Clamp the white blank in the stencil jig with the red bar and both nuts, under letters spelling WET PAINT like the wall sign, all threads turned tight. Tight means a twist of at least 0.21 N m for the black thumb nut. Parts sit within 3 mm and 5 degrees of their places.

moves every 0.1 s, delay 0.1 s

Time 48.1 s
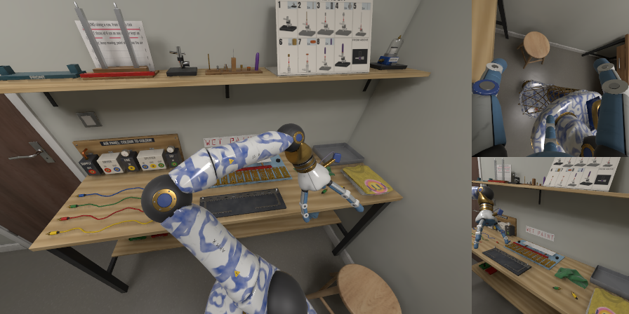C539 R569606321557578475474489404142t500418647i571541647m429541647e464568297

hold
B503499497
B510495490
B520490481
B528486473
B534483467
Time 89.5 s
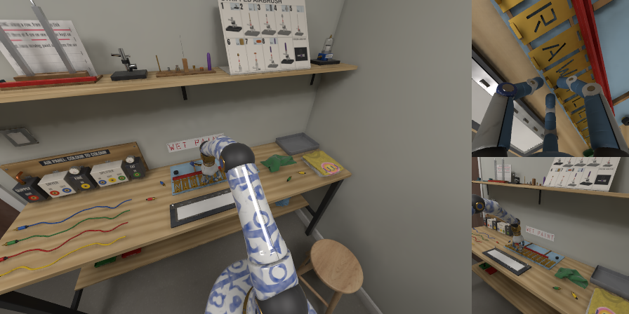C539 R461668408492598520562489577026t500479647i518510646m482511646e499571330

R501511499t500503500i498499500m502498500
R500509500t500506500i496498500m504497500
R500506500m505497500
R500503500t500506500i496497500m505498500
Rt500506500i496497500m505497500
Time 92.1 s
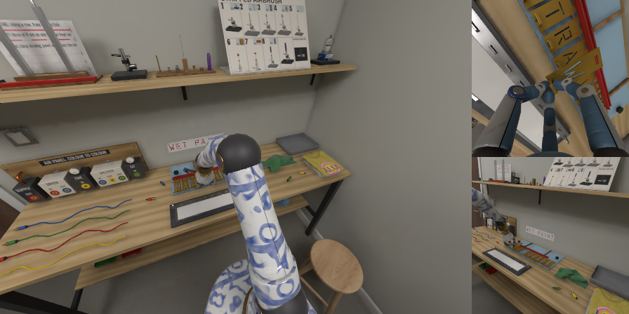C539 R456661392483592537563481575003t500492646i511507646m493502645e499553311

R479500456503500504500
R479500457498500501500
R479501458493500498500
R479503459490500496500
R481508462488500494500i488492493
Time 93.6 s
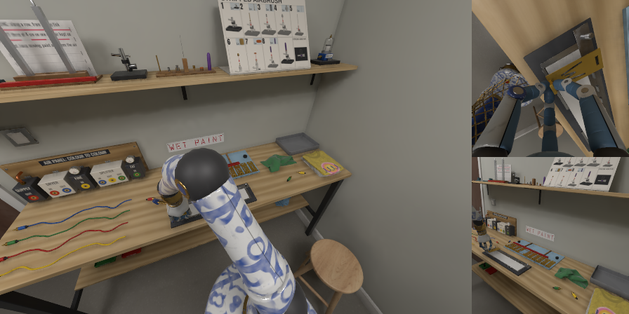C539 R435669348494598516562491578003t500492646i511507646m493502645e483552297

hold
R501500498499498500500
R501501496498496499500
R501502497498496499500
R500504499
R500505500
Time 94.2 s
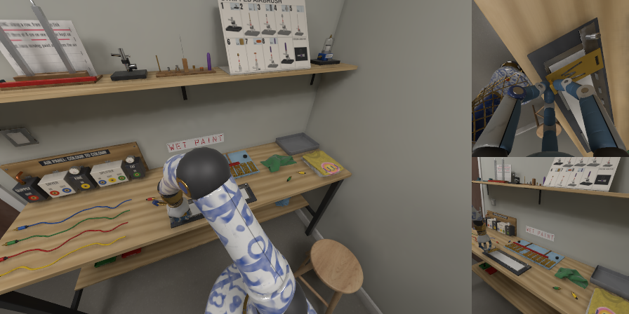C539 R436670347494599514558492581003t500492646i511507646m493502645e484553298

R500505500
R500505500
R500505500
R500504500
R501503500t500504498i491494494m506498496
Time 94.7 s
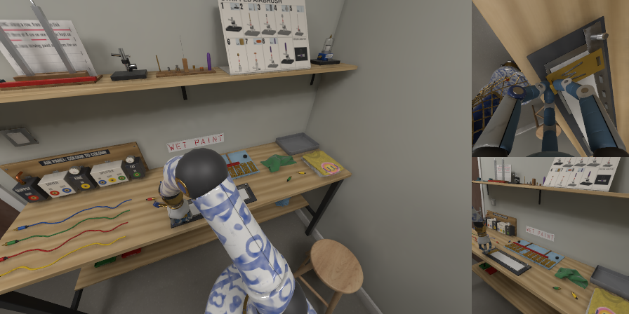C539 R436673347494599514558493581003t500492646i511507646m493502645e482554299

R501502501t500501499i497498498m502499499
Rt500499500i501500500m499500500
Rt500499500i501501500m499501500
Rt500498500i502501500m498501500
Rt500498500i502501500m498502500
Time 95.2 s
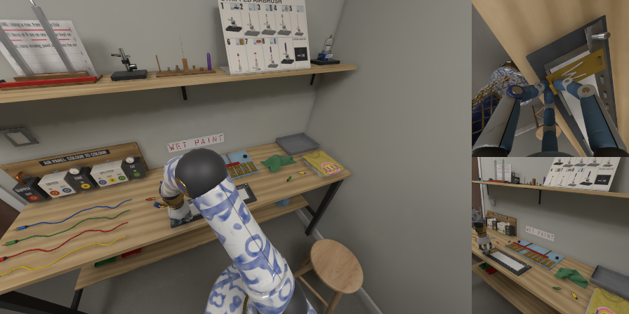C539 R436674347494599514558493581005t500491646i512507646m492502645e482554300

R500500500t500493500i505503500m494504500
Rt500489500i506504500m492506501
Rt500491500i504502500m493506501
hold
Rm497503501
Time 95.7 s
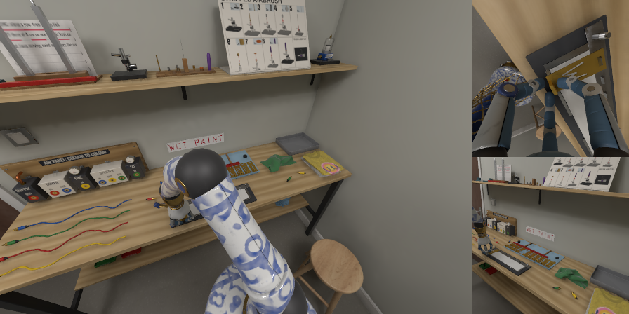C539 R436674347494599514558493581023t500480646i518511646m485508645e482555300

Rt500500501
hold
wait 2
R501488500e508495498
R503476503501500501500e515489494
R512471512505501506500e524483491
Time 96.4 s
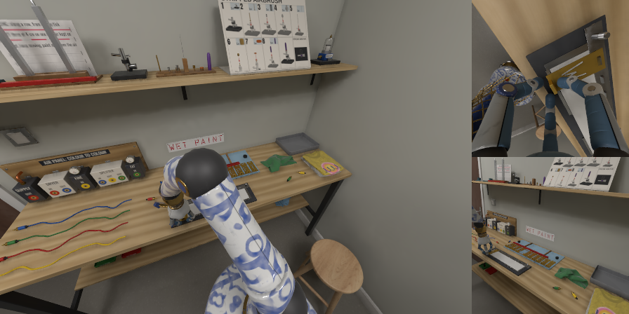C539 R436672347494599514558492581026t500479647i518511646m482510646e484553299

R521473523510501510500
R529481532512500511500
R533491536513500510500
R534498539513501507500
R534500539512502505500
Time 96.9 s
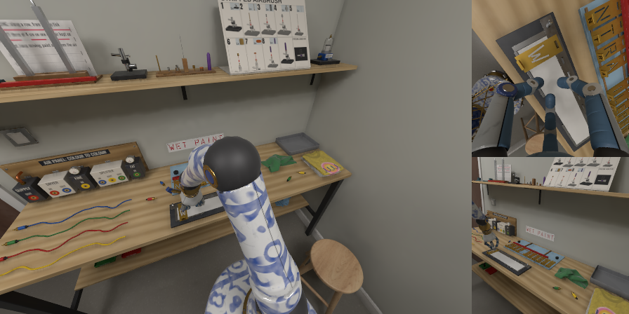C539 R446660359480594528560489579026t500479647i518511646m482510646e498545297

R534500539510502502500
R534500540507502499500
R533500540504502497500
R533499540502502496500
R533499540498502495500
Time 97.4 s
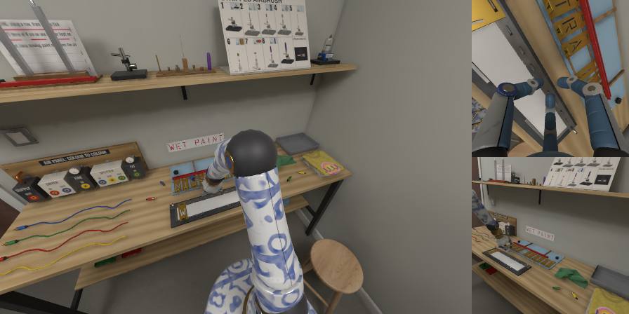C539 R466660384478586546563477574026t500479647i518511646m482510646e506547305

R533499541494502494500
R533500542490502494500
R532501541487501494500
R531505540485501495500
R527509537485501496500
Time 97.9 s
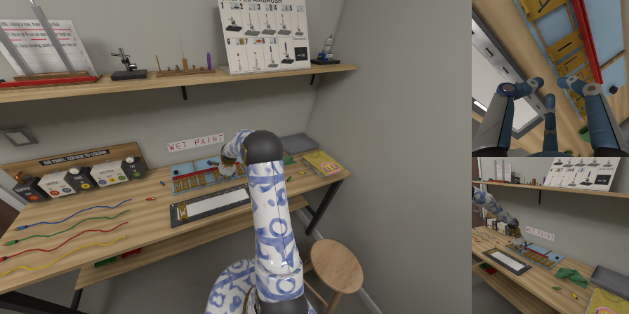C539 R485660406489594533563481575026t500479647i518511646m482510646e514557321

R520514527491500498500e509534530
R512516516
R507510507
R502504503
hold
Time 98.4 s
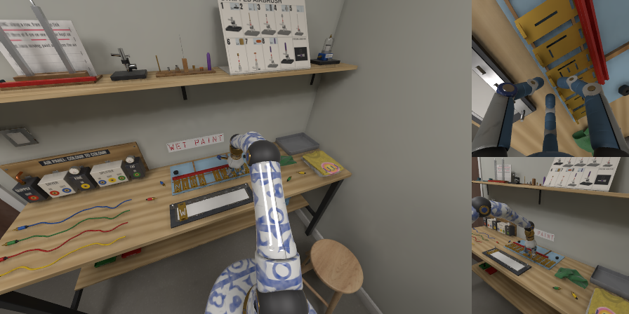C539 R495667418492598519563490577026t500479647i518511646m482510646e518572334

R500500500
hold
R500500500
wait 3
R501503501
R502507503499499499500
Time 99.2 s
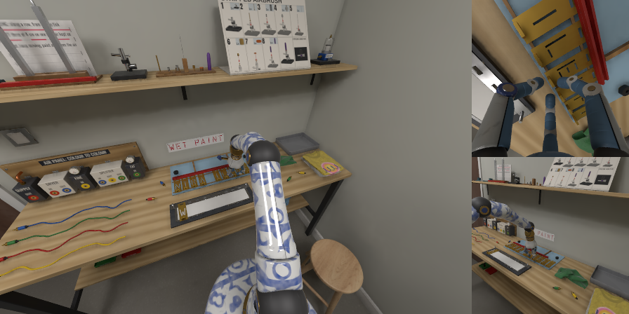C539 R496668419492598520563490577026t500479647i518511646m482510646e518572334

R501510503
R500511501t500503499i498499500m502499500
R500509500t500506499i496498500m504498500
R500506500t500505500
R500503500t500504500i496498500m504498500
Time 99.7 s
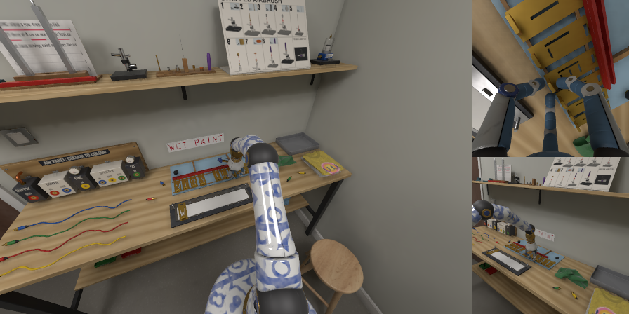C539 R496673420493598519562490578020t500483646i516510646m484509646e517576337

Rt500504500i496498500m504498500
Rt500505500i496498500m504498500
Ri496497500m504497500
Rt500504500i496497500m504497500
Rt500501499i499499499m501499499
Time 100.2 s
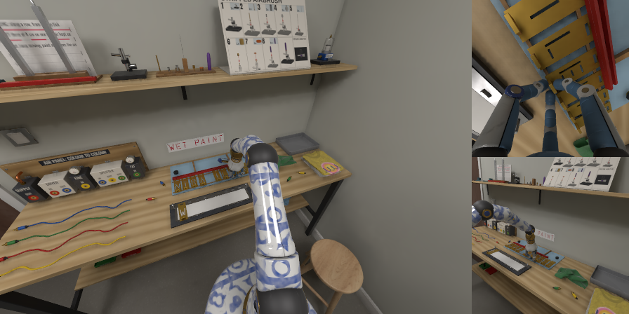C539 R496673420493598519562490578010t500488647i512507647m489506647e517576337

Rt500504498i495497497m505498497
Rt500507496i490494494m508497495
Rt500508496i489493493m509496495
Ri489493493m508498496
Ri488492493m507499497
R501499498i489492493
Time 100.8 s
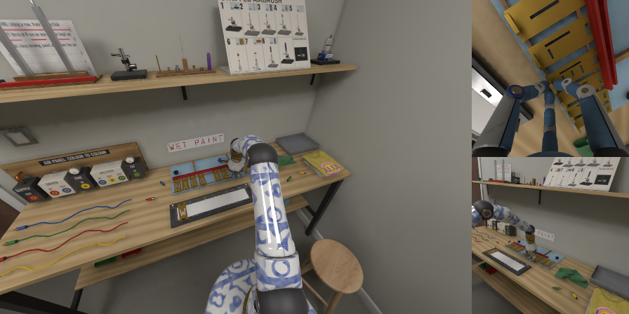C539 R496673420493598519562490578004t500491645i511507646m492503644e517576337

R501499495i489492494m507500498
R502498493m507501498
R503494492
R501485494i489491493
R497476494502500501500
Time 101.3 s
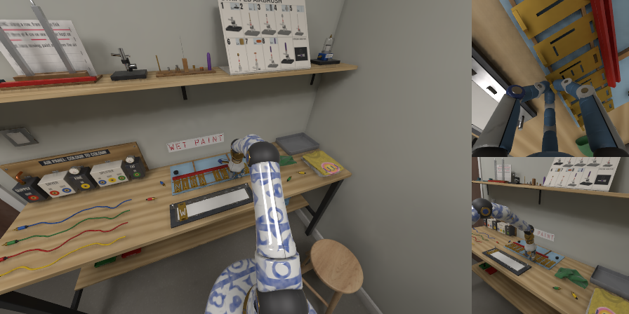C539 R497673418493598519562490578004t500491645i511507647m492503645e518573335

R488473483507500502500
R479476470513500503500t500506497i489493494m507497496
R472484460515500504500
R469494457514500505500
R469499457511500505500
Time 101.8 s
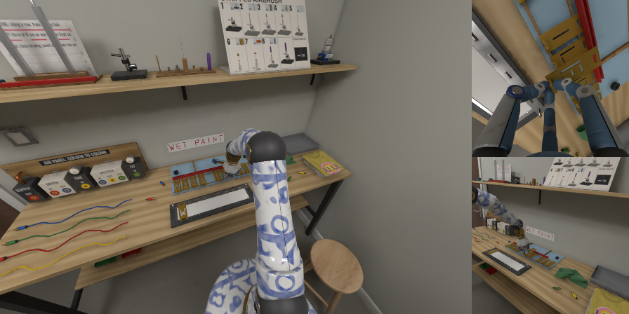C539 R488660406488593535563479575004t500491645i511507647m492502645e515556320

R468500457508500505500
R467500457504500504500
R467500457500499503500
R468500458497499502500
R468500459495499501500
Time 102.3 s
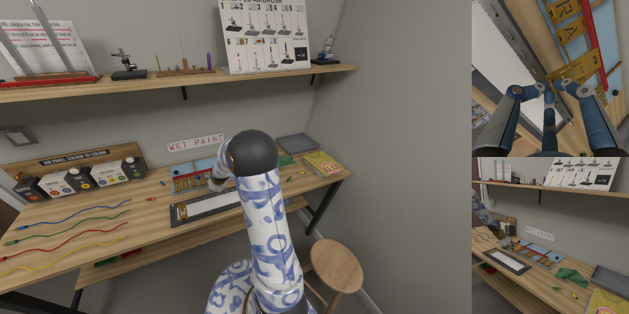C539 R470660382481586547564475572004t500491645i511507647m492502645e505546302

R467501459493499499500
R467502459491500497500
R468506462488500495500
R471511467486500494500
R479516477486500492500e483512512
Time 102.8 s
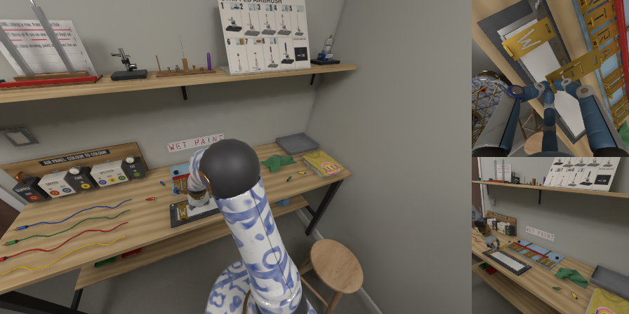C539 R453661361482592536563483575004t500491645i511507647m492502645e495545292

R487518486487500492500
R493513493491500495500
hold
R500501499
hold
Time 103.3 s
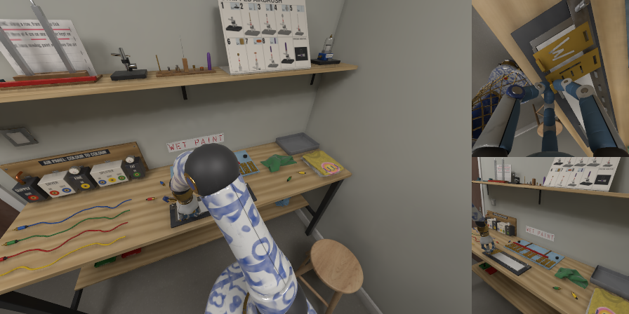C539 R445669351494599515562492578004t500491645i511507647m492502645e488550298

hold
hold
hold
R501501501502497500500
R501502501503494499500
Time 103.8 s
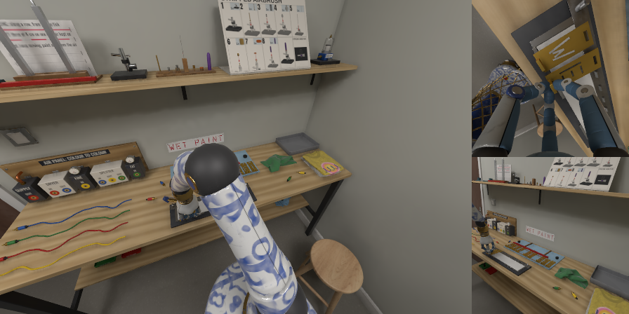C539 R445669351493599516561492578004t500491645i511507647m492502645e488550298

R501502500
R501502500501499500500
R500504500
R500505500
R500505500
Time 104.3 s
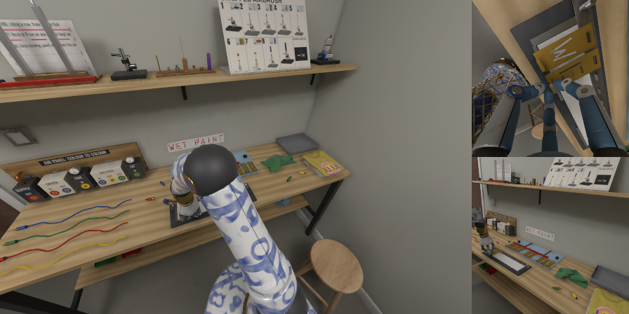C539 R445671351493598518558489581004t500491645i511507647m492502645e487551298

R500505500
R500504500
R500503501t500505498i493494496m506499497
Rt500502499i497498498m502500499
R500502500t500499500i501500500m499500500
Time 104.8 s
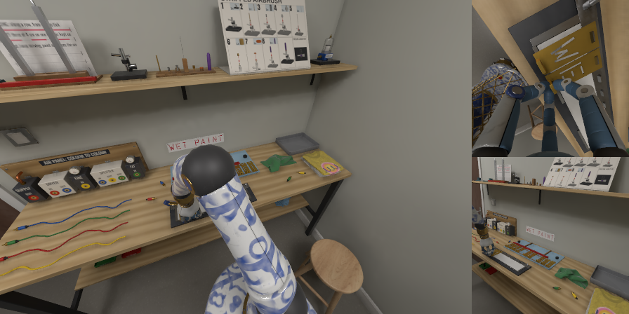C539 R445673351493598518558489581004t500491645i511507647m493502644e486552299

Rt500498500i501501500m498501500
Rt500498500i501501500m498501500
Rt500497500i502501500m498502500
Rt500493500i505503500m495504501
Rt500490501i506503500m493506502
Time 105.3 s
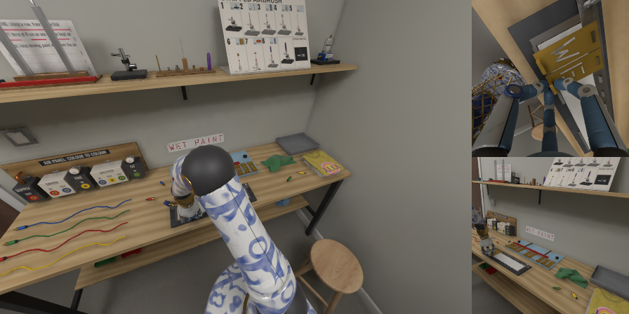C539 R445674351493598518558489581010t500488645i513508647m490503644e486552299

Ri504502500m493506502
Rt500496501
hold
hold
R500488501m499501500
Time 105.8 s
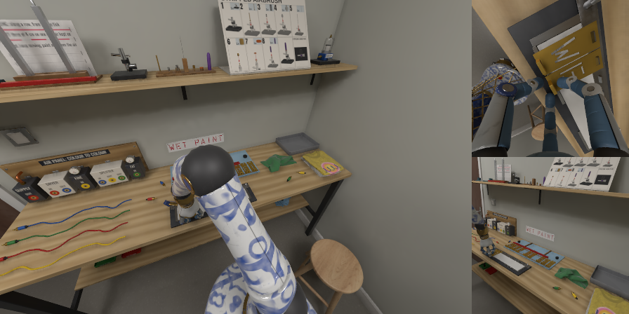C539 R445674351493598518558489581025t500479646i518511647m483510646e486552299

R498476504501500501500t500499500m499501500
R494471516505500505500
R489473530508501510500
R485482540510501512500
R481492546509501510500
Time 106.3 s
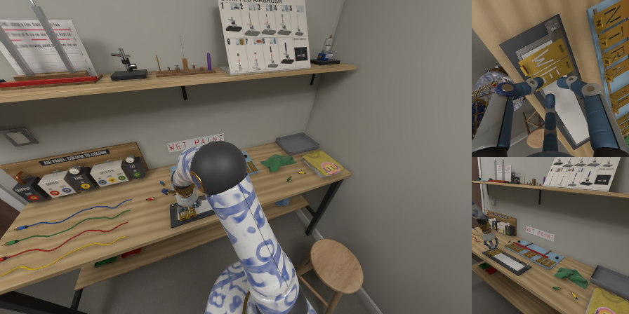C539 R441661361483595527560488579027t500478647i518511647m482510647e491548297

R479498549506501506500
R479501550503501502500
R480505548498502498500
R481510544494502493500
R485515533491502490500
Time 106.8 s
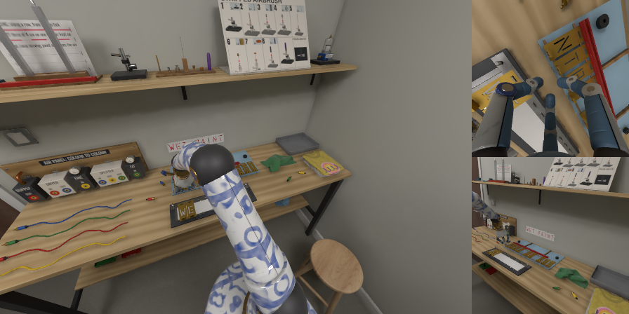C539 R430661387481593530562488577027t500478647i518511647m482511647e486559310

R490517520490502490500
R496511510494501494500
R499505504
hold
hold
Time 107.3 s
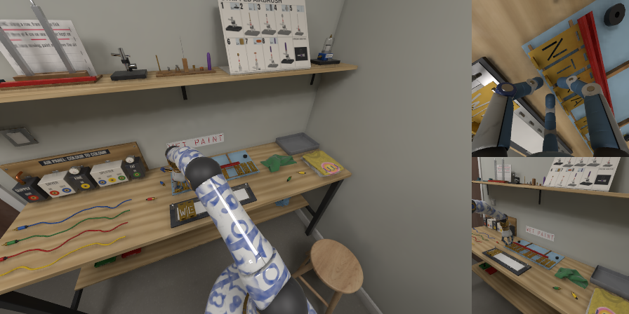C539 R427667395493598519562489577027t500478647i518511647m482511647e477577321

hold
hold
hold
R500504500
R500508499
R500511499
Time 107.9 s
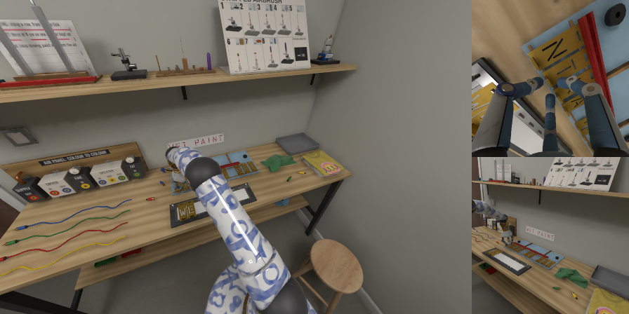C539 R427669395492598520562489577027t500478647i518511647m482511647e477577321

R500511499t500503500i497498500m502499500
R500509500t500505500i495497500m504498500
R500507500t500505500
Rt500505500i495497500m504497500
Rt500505500i495497500m504497500
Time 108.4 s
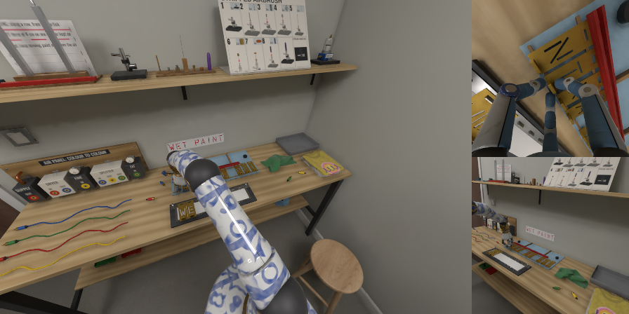C539 R427673395492598520562489577019t500483647i514509647m484509647e476579322

Rt500505500i495497500m504497500
Rt500505500i495497500m505498500
Rt500502499i497498498m503499499
Rt500504497i493496495m507497496
Rt500507496i489493493m510495494
Rt500506497i491494495m507497496
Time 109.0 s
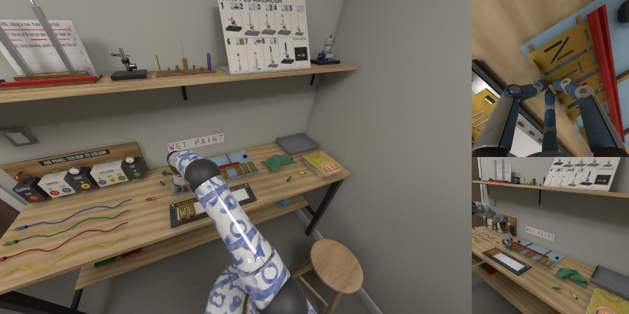C539 R427674395492598520562489577008t500488646i510506647m489505646e476579322

Rt500505498m506499497
Rt500504498i491495495
hold
R501499498
R502499496
R503498493
R503495492
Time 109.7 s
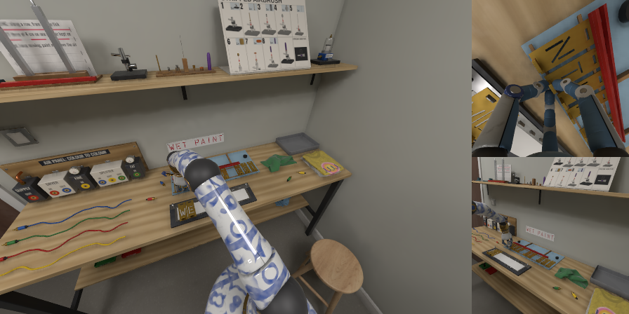C539 R428673394492598520562489577007t500489646i510506647m489505646e476578322

R502485494
R503477495501500501500m507500497
R511474485506500504500i490494494
R520475472511500507500t500504498i489493493m508500496
R527482461511500508500t500505498i487493493m509499496
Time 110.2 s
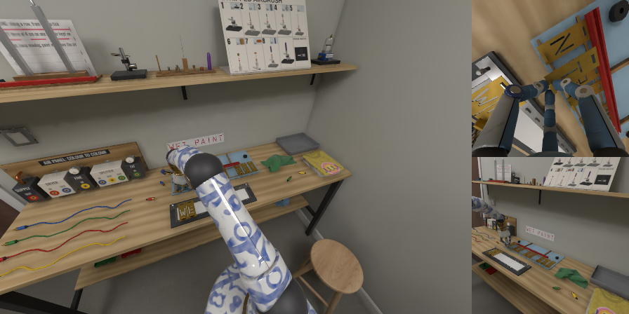C539 R430665389490597524563488577007t500489646i511506647m489505646e480567315

R530492457509499507500t500506497i487492492m510499495
R531500457i488493493m510499496
R530503457499500499500t500504498i489494494m508500497
R528508461493501496500i488493493m509499496
R525513465489501493500t500505498
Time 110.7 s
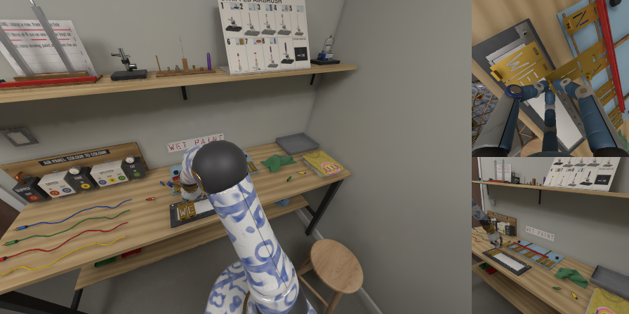C539 R444660369480591537563484576006t500490645i510506647m490505646e492547296

R517517476486500490500e501503509
R509518486486500490500
R505513494490500494500
R502506497t501503498i489494493m508500496
Rt501501499i490495494m506501498
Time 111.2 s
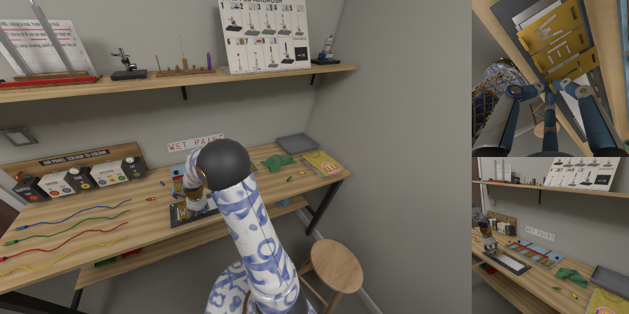C539 R454668355493598517562491578006t500490645i511506647m490505646e493548299

hold
Ri489494494
Rt500503499i491495496m506497497
hold
hold
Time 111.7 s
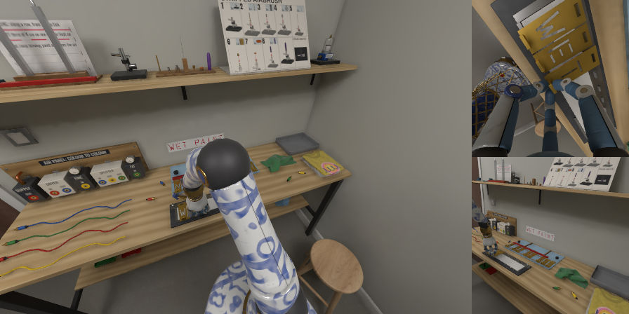C539 R454669355493598516562492578007t500489645i511506647m490505646e493549299

R502502500502500499500
R503505501504499498500
R502506501
R500506500
R500506500501500500500t500504498i491495495m506500497
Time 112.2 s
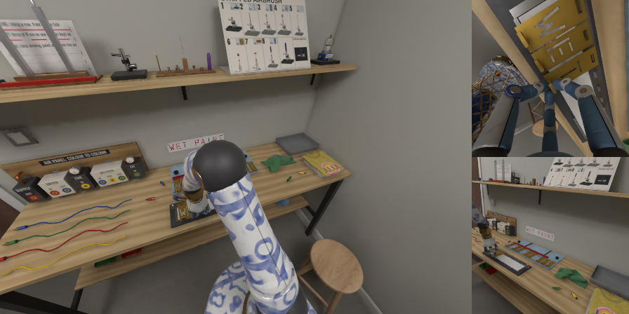C539 R455670355495598519561488578007t500489646i511506647m490504646e491549299

R500505500
R500504500
R500503500t500503499i493497496m504500498
Rt500501500i498499499m501500500
Rt500499500i501500500m499500500
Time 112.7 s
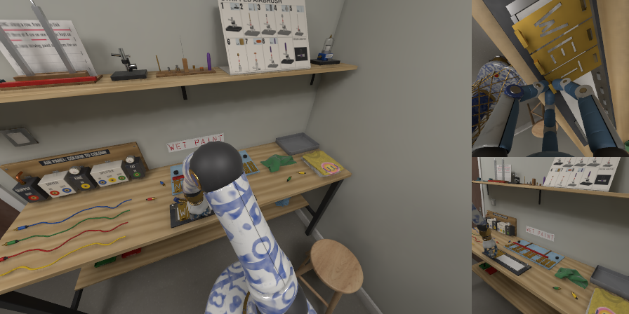C539 R455673355495598520561487578007t500489645i511505647m490505645e489550300

Rt500498500i501501500m499501500
R500501501t500498500i502501500m498502500
Rt500497500i502501500m497502500
Rt500493500i506504500m494504501
R500500500t500491500m493505501
Rt500492501m495504501
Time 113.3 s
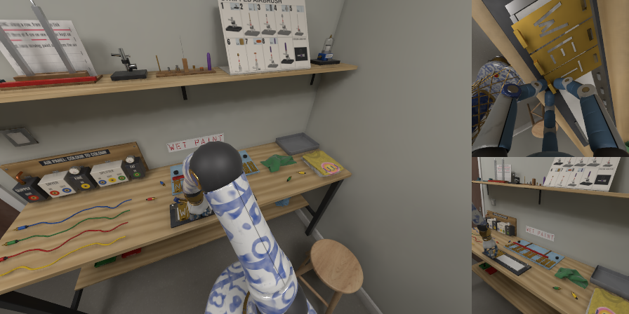C539 R455674355495598520561487578015t500485646i514508647m487506645e489550300

Rt500497501
hold
Rt500501500
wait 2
R500499500499501504500t500505500i494497499m504498500
R500499500498501507500
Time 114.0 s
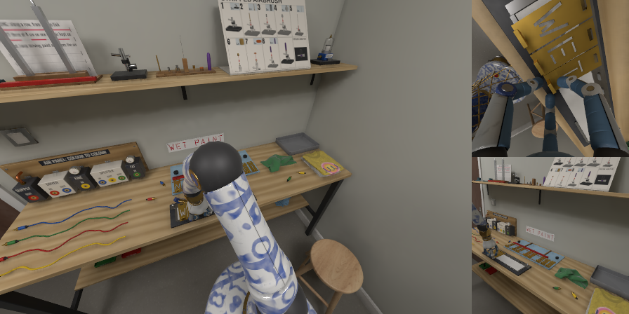C539 R455674355495598520561487578026t500479646i519510647m482510646e489550300

R501499501499500505500t500505500
Rt500505500i496498500m504498500
Rt500505500i496498500m504498500
Rt500505500i496498500
Rt500499500i496497500m504498500
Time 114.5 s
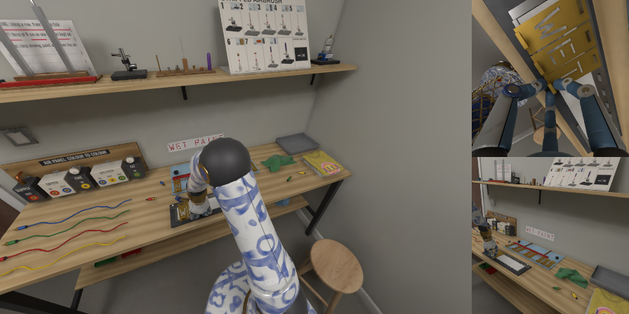C539 R455673355488598519562492578012t500486647i512507647m487507646e493550302

Rt500502498i497498498m503499498
Rt500506497i493496496m506497497
Rt500508497i492496495m507497496
Rt500506498
hold
Ri492495495
R500499500499500499500m505499498
R500498500499499497500
